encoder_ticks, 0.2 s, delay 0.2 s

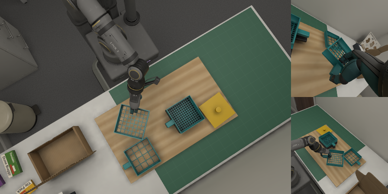R joints -21 -25 -15 141 -48 49 78, 358 -56 132, -1 0 -100, 71 -70 -1, 36, tips 13 12 104, 18 61 105, 4 61 106. Torso joints 478. Base. Camera 464 -72 1045, -12 7 -99, 52 86 0
1814,1761,1874,3652,1503,2602,2935,36,13,12,104,18,61,105,4,61,106,478,0,0,2048

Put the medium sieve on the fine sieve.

1710,1648,1736,3648,1573,2539,2530,21,14,30,101,17,49,103,3,54,104,478,0,0,2048
